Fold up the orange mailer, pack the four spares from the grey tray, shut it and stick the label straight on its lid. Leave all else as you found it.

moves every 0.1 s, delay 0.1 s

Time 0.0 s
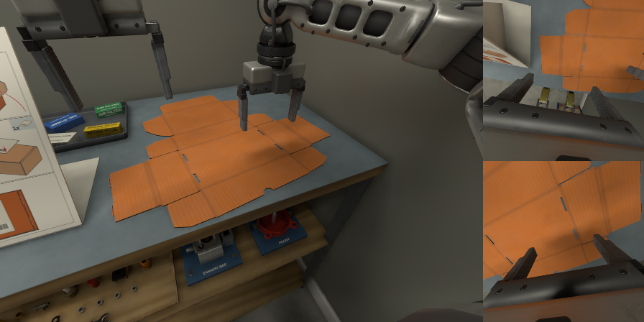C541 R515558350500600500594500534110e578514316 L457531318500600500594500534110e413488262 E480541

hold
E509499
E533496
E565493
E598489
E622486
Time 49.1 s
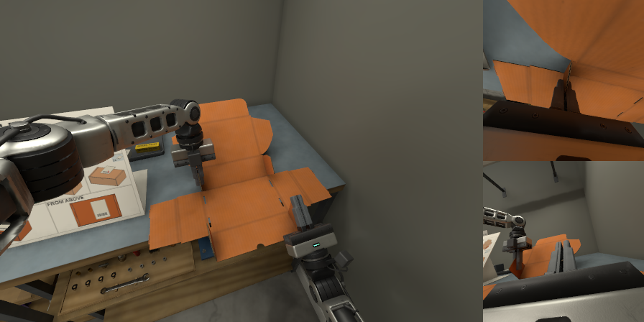C543 R533602326474447581595500531002e560602217 L468615347506598479595500530002e433543296 E491543

hold
hold
R499500502498500500500
R498499507492500498500
R496499512486500495500
R495500514483500494500
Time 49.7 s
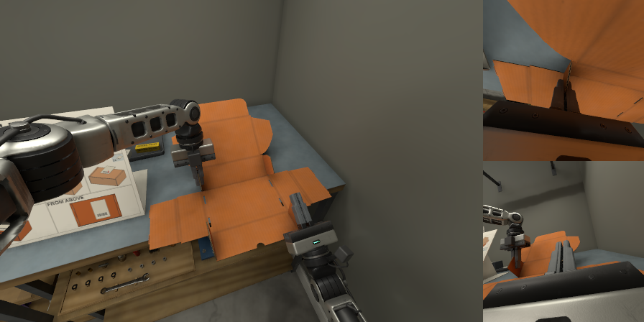C543 R533601328473455585595500531002e561602216 L468615347506598479595500531002e433543296 E491543

R495501514482500495500
R495503514482500495500
R495504514482500494500
R495505514482500494500
R496506514481500495500
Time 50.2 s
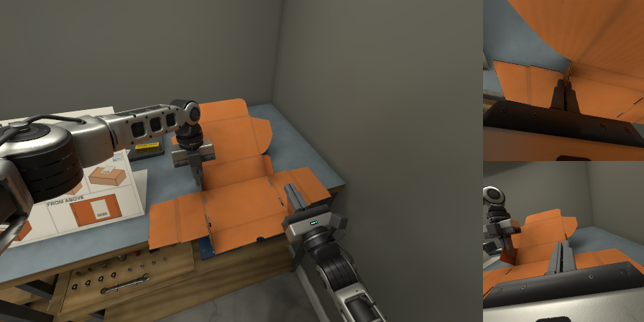C543 R530602336469488594595499531002e566601215 L468615347506598480595501531002e433543296 E491543

R496507514481500495500
R495508513482500494500
R495509513482500494500
R496510513482500495500
R496511512482501495500 L501500500
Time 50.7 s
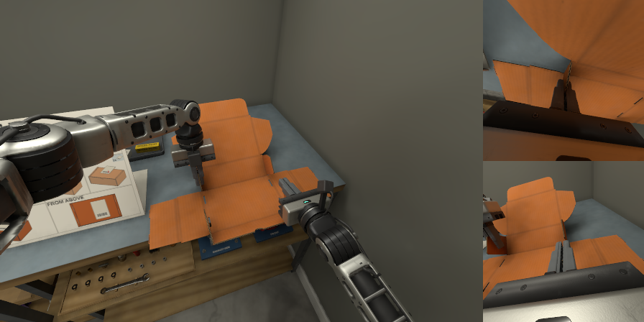C543 R528606343469524592595500532002e573602225 L468615347506598480595500531002e433543296 E491543

R496511511482501494500
R496512510482500494500
R497513510482501495500
R497514509482501495500
R497515508482500494500 L501500500501501500500
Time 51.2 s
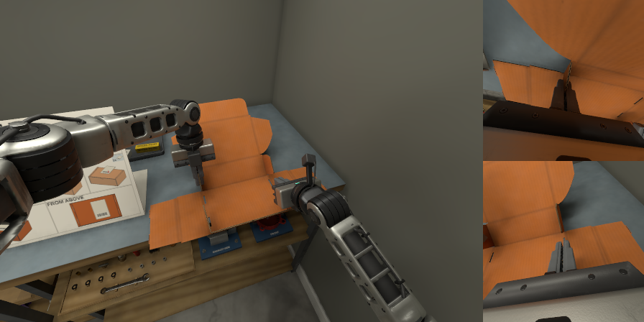C543 R526613348474557578595500531002e574603243 L468615347506598480595501531002e433543296 E491543

R497515507482500494500 L501500499505501501500e488494499
R497516506482501494500 L502500497509500502500
R498516505482501495500 L502501496510500503500
R498516504484501495520 L502501496510500503500
R497513502490500497500
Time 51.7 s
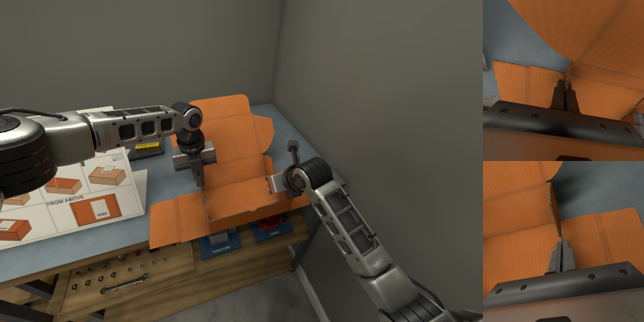C543 R526620351482582554595500531008e569601261 L468615346502600493595500531002e426540295 E491543

R497511500496500499523 L501501499503501501500
R497511500 L501502498508500503500
R497512499 L502503495515500505500e487486497
R498512499 L502504495517501505500
L502505494517501505500
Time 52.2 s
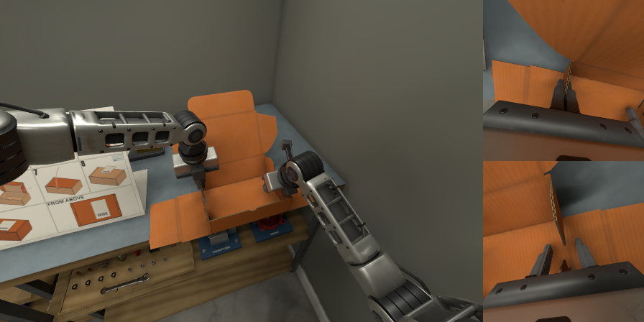C543 R524623352483586549595500532044e566600266 L469615345496599512595500531002e421536294 E491543

L502506494517500505500
L502507495516499506500
L501507495516500506500
L501507495517500506500
L501508495517500506500
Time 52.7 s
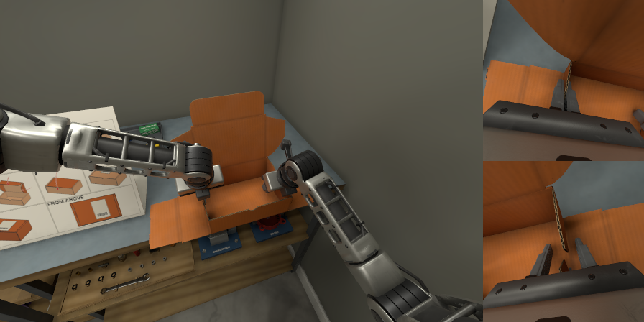C543 R524623352484586548595500532044e566600266 L470617342486588545595500531002e419533294 E491543

R501510499502501501468 L501508496515500505500
R502510500 L501506498509500503500e507504502
R503510500
R503510500502500501486
R502510500
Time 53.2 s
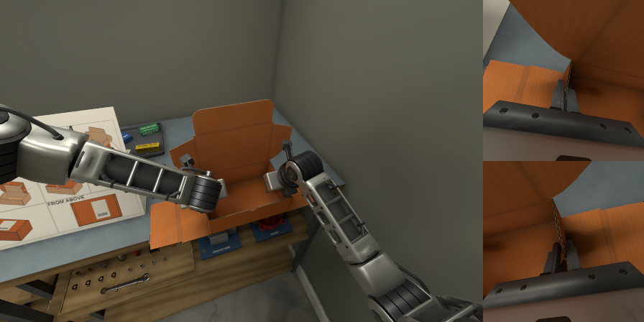C543 R525623352484586549595500531003e566600266 L471618341481578560595500531002e423535295 E491543

hold
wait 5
Le496511498
L501506499e487528493
Le483538489
Le484541486
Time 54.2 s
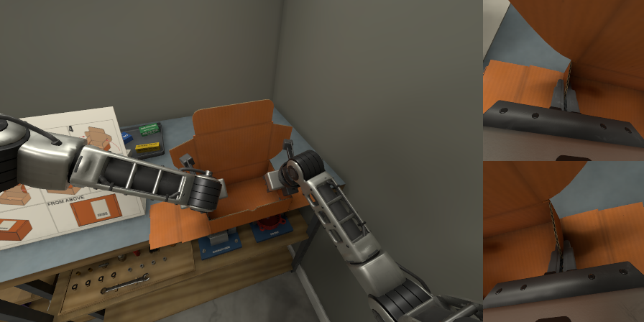C543 R525623352484586548595500530003e566600266 L470618340480578560595500531002e420540293 E491543

Le488542484
Le492541483
Le495541481
Le498540480
Le501538479
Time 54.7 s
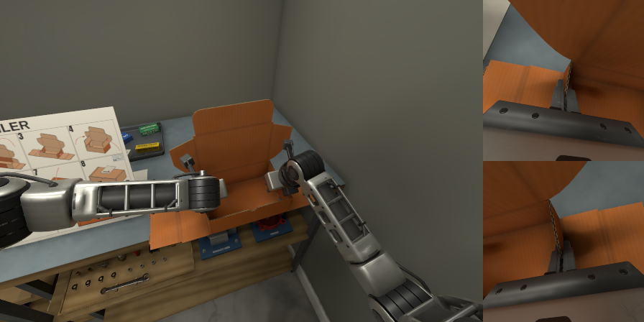C543 R525623352484586548595500531003e567600266 L471618340480578560595500531002e414561285 E491543

Le504537478
Le508536476
Le511535475
Le514533475
Le517532475
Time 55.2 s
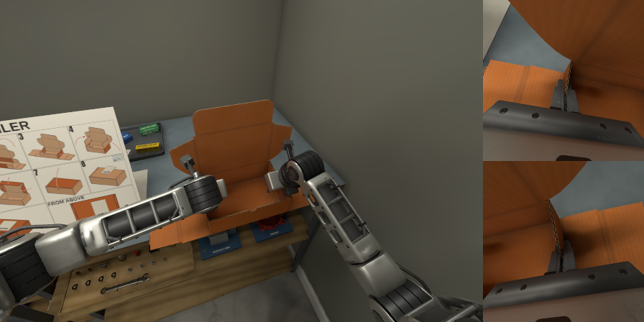C543 R525623352484586549595500531003e567600266 L470618340480578560595500532002e418579274 E491543

Le520530474
Le523528473
Le526525473
Le520518479
hold
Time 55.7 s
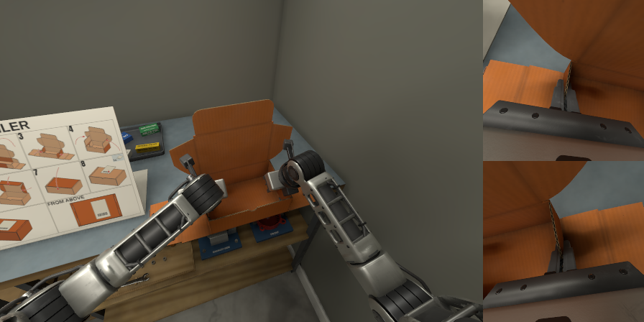C543 R525622352484586549595500530003e567600266 L470618340480577560595500532002e429594261 E491543

hold
L500501501500500500500
hold
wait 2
L500501501500500500518
hold
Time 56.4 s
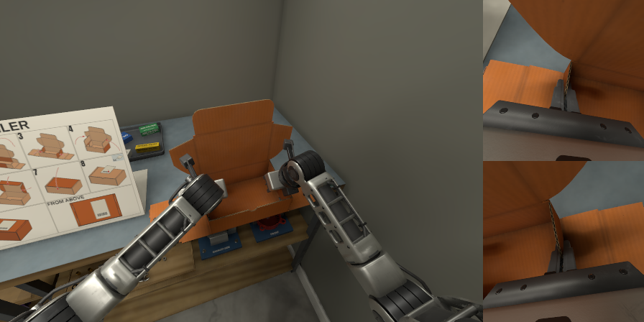C543 R525622352484586549595500530003e567600266 L470618340480577560595500532002e432596259 E491543

hold
L501489495499501500500
L503472488499501499500
L498468482499501497500
L490476478499503494495
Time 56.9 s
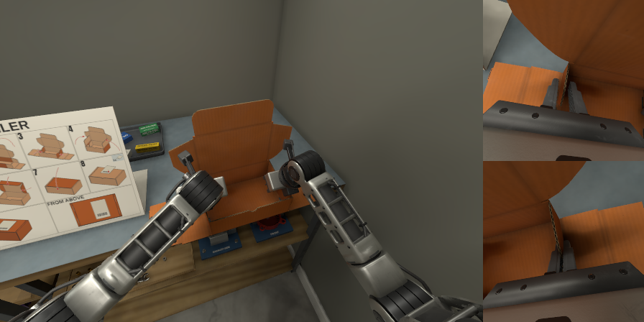C543 R525622352484586549595500531003e567600266 L471612338481578560595499531020e432595260 E491543

L483489476498505490500
L480499476497506486493
L479503476498506485500
L478503476498507485492e464499461
L478504476498507485500
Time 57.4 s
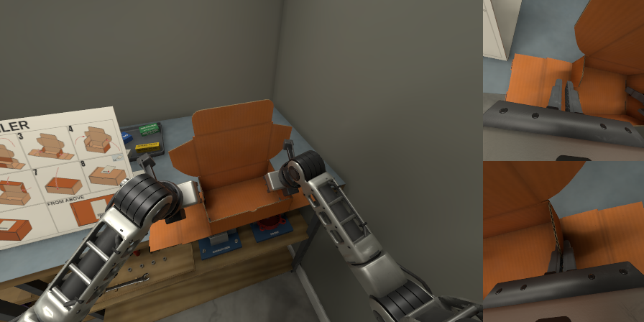C543 R525622352484586549595500531003e567600266 L462605324503581559595480522008e419598246 E491543

L479504477498507485500
L479508478497507485500
L479513480497507485500
L479517483498507485500
L480520486498507485500
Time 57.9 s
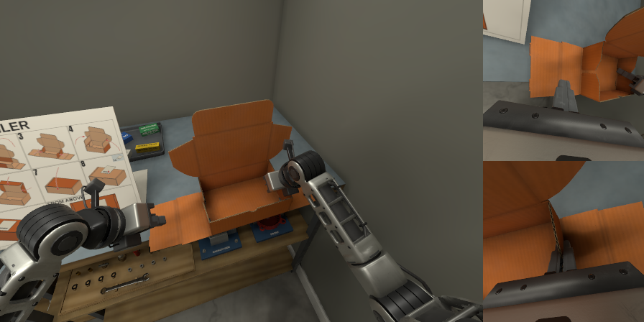C543 R525622352483586549595500531003e567600266 L450609311534578552588454511000e401592223 E491543

L480521487498507485500
L480522487497507485500
L480521486497507485500
L480520486498506485500
L486514491499504489500
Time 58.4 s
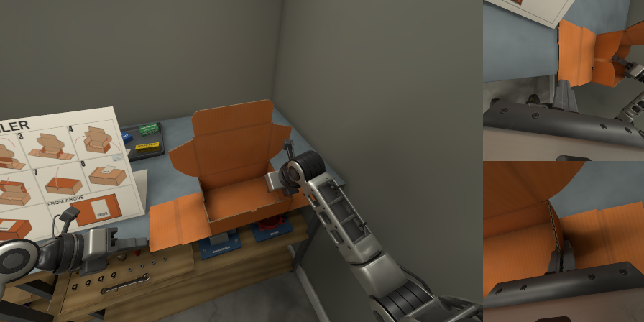C543 R525622352483586549595500531003e567600266 L439620303562566543572431502000e394585209 E491543

L495506497
hold
hold
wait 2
L501500501
hold
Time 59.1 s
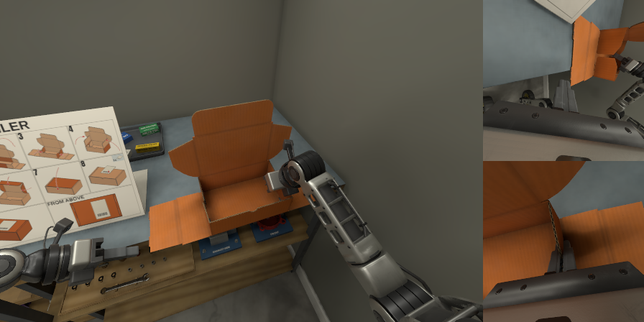C543 R525622352483586549595500531003e567600266 L435624301569560540565424501000e394585207 E491543

hold
L509515500
L518528500500499500500
L527522504500498500500
L533509510
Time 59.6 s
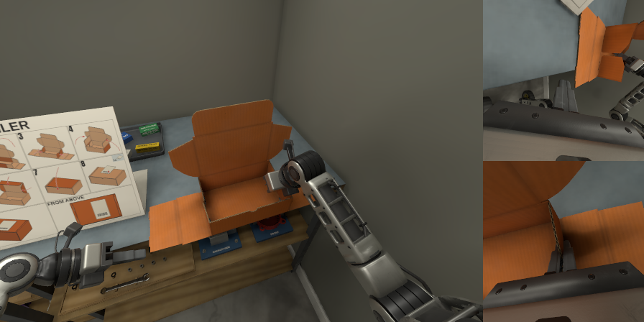C543 R525622352484586549595500531003e567600266 L439630301569560540565424501000e397587207 E491543

L532497512
L528489510500500500510
L532484509500501499507e511510511
L530482509500501500525
L517478506
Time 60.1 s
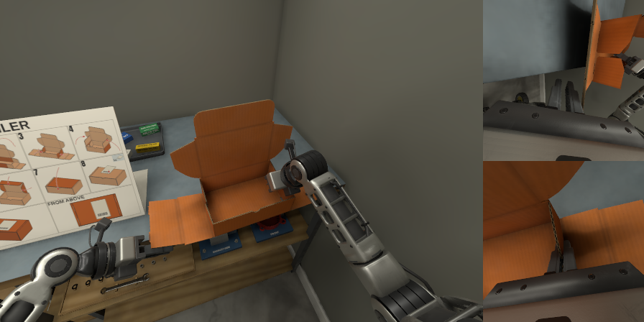C543 R526622352483586548595501532003e567600266 L455628305569560541565424501005e403593212 E491543

L513474503499500500540
L513470503500500500526
L515469506502500501507
L518471511502500502500
L521475516501499504500
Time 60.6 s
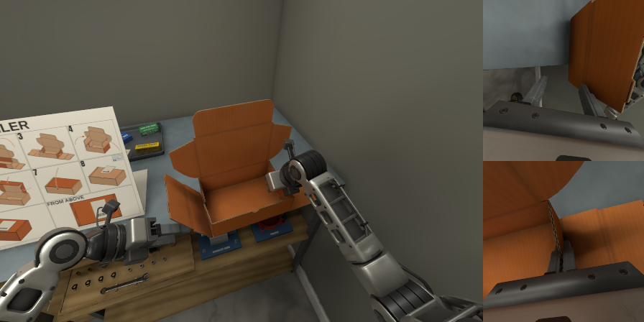C543 R525622352483586548595501532003e567600266 L464613308568560542566425501062e404594218 E491543

L523483520500498508500
L524491520500497511500
L520497517501496511500
L514500514501496509497
L513502513500497508500
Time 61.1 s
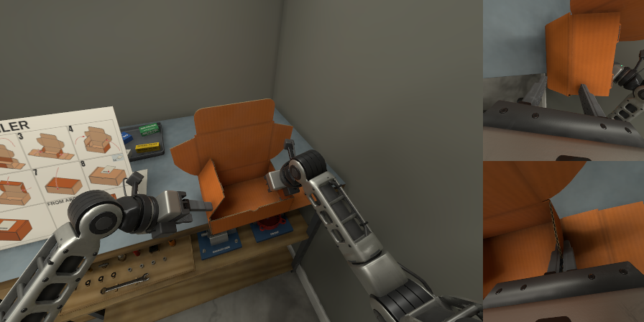C543 R526622352483586548595501531003e567600266 L475605317555570545577437503062e411597236 E491543

L512504512500497509500
L509506511500495513500
L506508511499493516497
L504509511498492517500
L502508511498492517500
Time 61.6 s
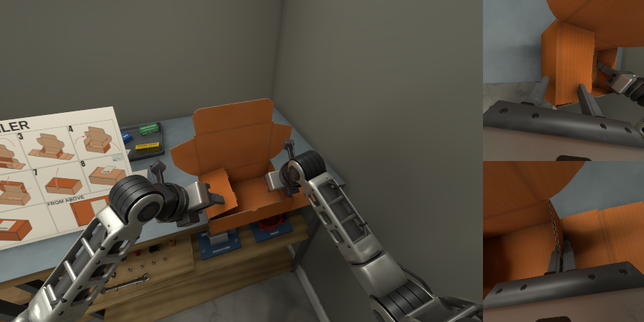C543 R526622352484586549595500531003e567600266 L480606323535579550589455510056e420598248 E491543

L499509512497492517500
L497509512497492516497
L495508512498492516500
L495508513498493515490
L492512514498493513500
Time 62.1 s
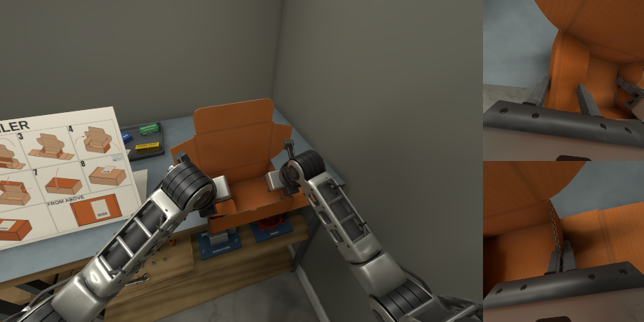C543 R526622352485586549595500530003e567600266 L480609328501587549595484525053e431595260 E491543

L492517514499495509491
L490525509500498505500
L490530504500500501491
L489521499
L490508498500500499490
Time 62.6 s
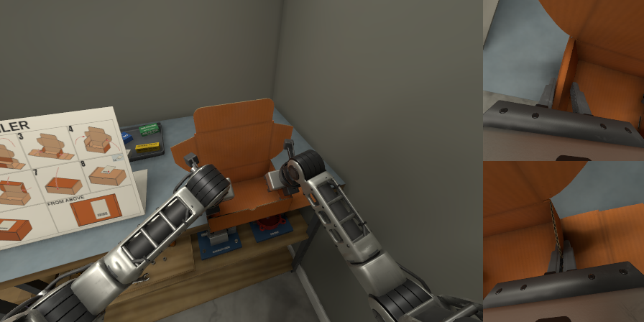C543 R526622352485586549595500530003e567600266 L475618333484587547594500533028e432594263 E491543

L489499497500500500494
L488497497500500500491
L497500501
L503503504
L505502503499500501495
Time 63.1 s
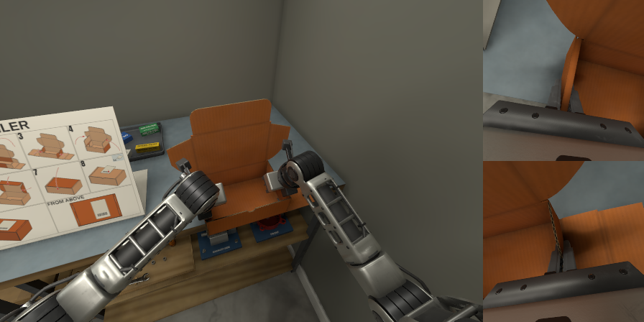C543 R524622352484586549595500531002e566600266 L472619332485587548594499533010e429595260 E491543

L505502502500500500495
L505502502500500499495
hold
L505505502
L505512502
L505518502
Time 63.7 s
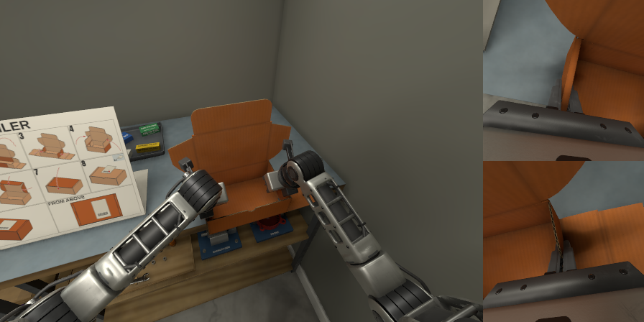C543 R525622352484586549595500531002e567600266 L472619332484587547595500532009e430594261 E491543

L505523501
L505525501500499499507
hold
hold
L504516501500500500505
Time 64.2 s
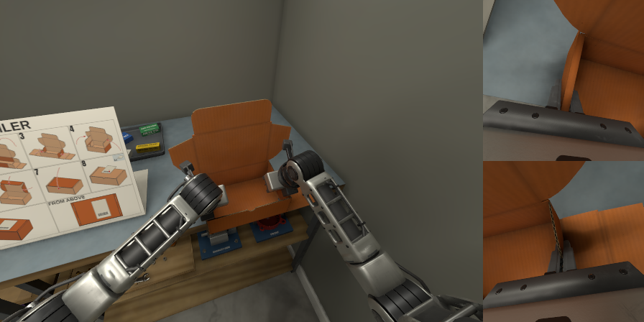C543 R525623352484586548595500531002e567600267 L472622333484587547594499533010e430595260 E491543

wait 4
R500509501 L504511501
R500507501 L504507501500500500490
L504506501
hold
hold
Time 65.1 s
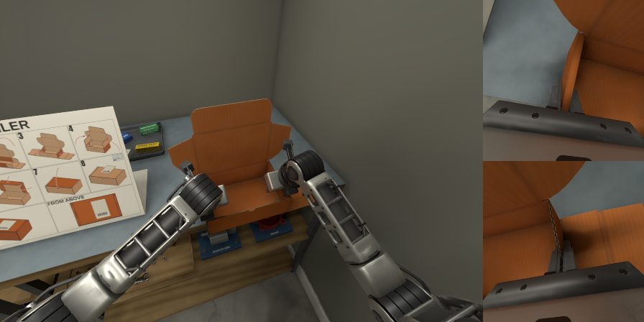C543 R525622352484586549595500531002e567600266 L472621332484586548595500532009e430595260 E491543

R498507500501500501500 L502506501
R489507496501502501500 L492506502500502499500
R478507491501505501500 L479506503500505499500e476497494
R471506488502507501500 L470506504500507500500
R470506489502507501500 L470506504500506500500
R471506489502506501500 L472506503500505500500
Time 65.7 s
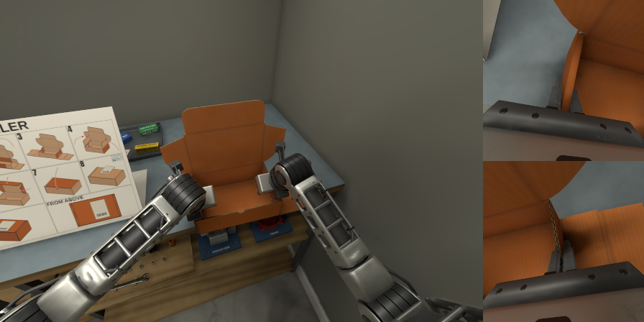C543 R518622349488586549597500524003e561601265 L465621333488587549597499525009e421594258 E491543

R471506489502506501500 L472506503500505500500
R471506488502506501500 L471506503500506500500
R471506489502506501500 L472506504500505500500
R471506489502505501500 L472506503500505500500
R472506489502505501500 L474506503501505500500
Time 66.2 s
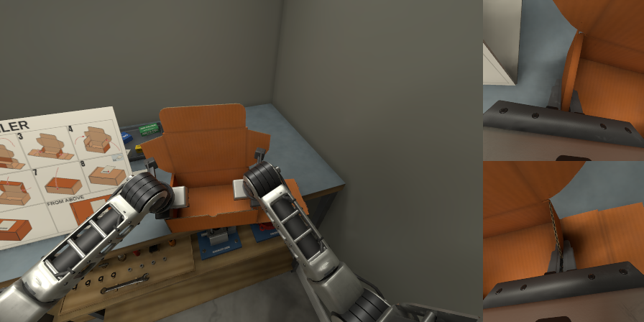C543 R505622343495586550599500511003e548602263 L450621334495587549599499512009e408590253 E491543

R481506493502503501500 L484506502
L494506502
R496506499
hold
R499501501500500500500
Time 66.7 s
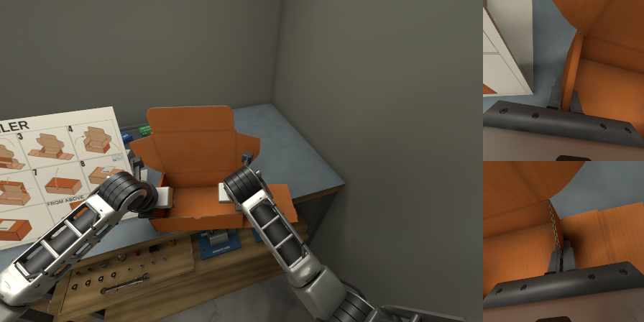C543 R498622340497586551600500505003e542602261 L443621335497587550600500507009e403588250 E491543

hold
hold
R499501500
R500500501500500500500
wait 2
L499506501501499500500
R500501500500500500518
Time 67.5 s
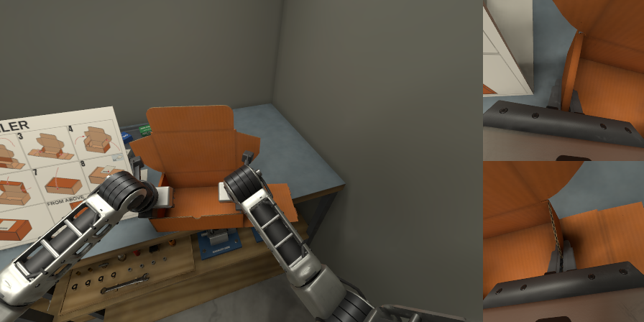C543 R498622340498586550600500505003e543602262 L443621335497587549600499507009e403588250 E491543

hold
hold
hold
hold
R498490497502499501500
R497471490
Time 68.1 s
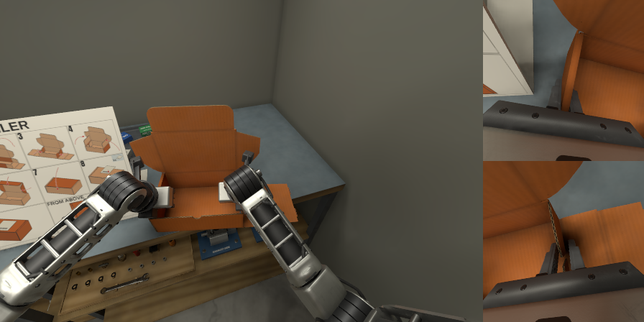C543 R499622340498586550600500505021e542602261 L443622335497587549600499507009e403588250 E491543

R502463484500498503500
R508465483497497507493
R517478482495495511500
R525492480494494514489
R530501479494493515500
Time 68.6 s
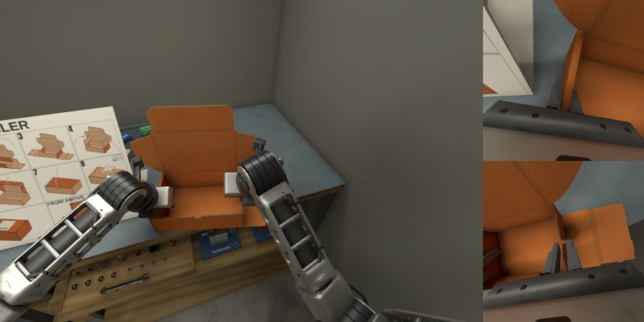C543 R502606332485586548599511510014e543603259 L443622335497587549600499507009e403588250 E491543

R530502479494493515495
R530503479494493515500
R531505480494493516500
R529511483494493516500
R526518487494493515500
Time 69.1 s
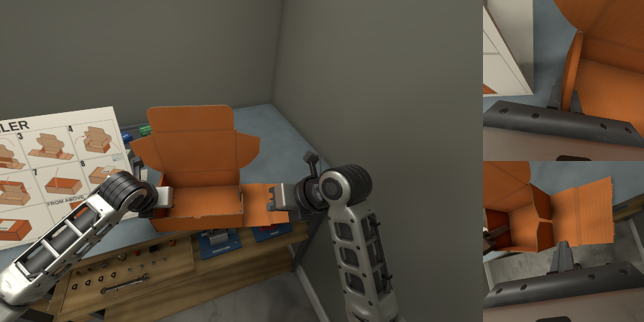C543 R519607320454582535589541520000e555606245 L443621335497587549600499507009e403588250 E491543

R525524491493493515500
R524526493493493515500
R524527493494493515500e520497492
R524527493494493515500e526496495
R518519495496495511500e520497499
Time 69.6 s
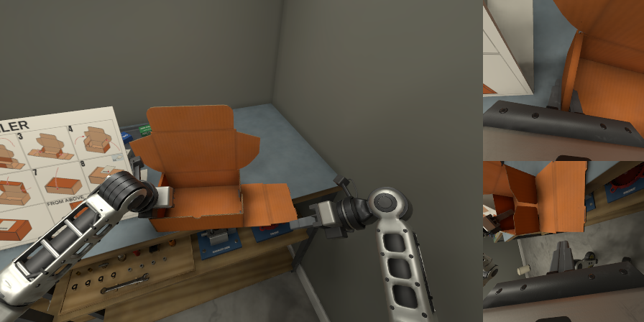C543 R533619314428567517569568525000e565605236 L443622335497587549600499507009e403588250 E491543

R507508498498498505500
R500502500
hold
hold
hold
hold
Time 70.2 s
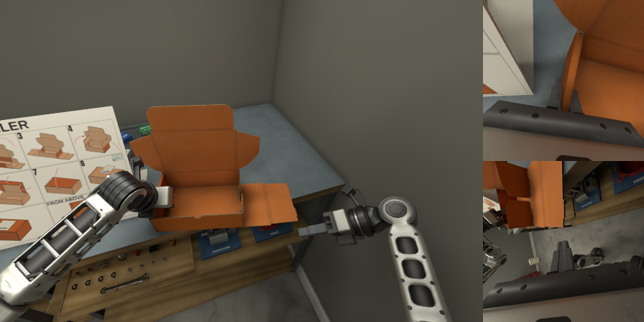C543 R538624313421560512561575525000e570604236 L443621335497587549600499507009e403588250 E491543

R499501501 L500506501
hold
R499500501
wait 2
R499515506
R499528513500499500500
R496522522
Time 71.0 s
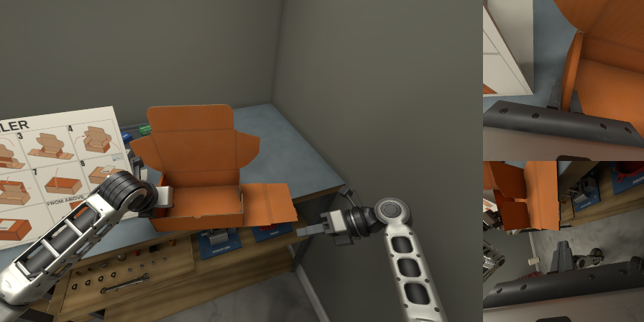C543 R537629314421560511561575525000e570604237 L443621335497587549600499507009e403588250 E491543

R493509527
R490502519
R487498507
R480493500
R475488499500500500510
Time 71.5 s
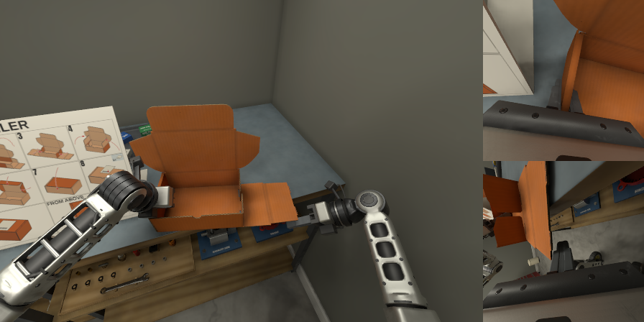C543 R532632323421560511561575525000e568604246 L443621335497587549600499507009e403588250 E491543

R476485498500500500507
R479483498500500500525
R483479497e489501500
R485474497500500500540
R485470498501500500527
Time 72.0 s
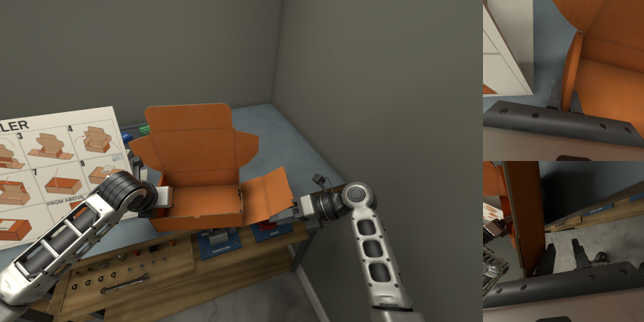C543 R521622321421560511561575525043e562605245 L443621335497587549600499507009e403588250 E491543

R484469500502500500518
R480471503503501498500
R475475506503501496500
R470482508504502494500
R469490509504503491500
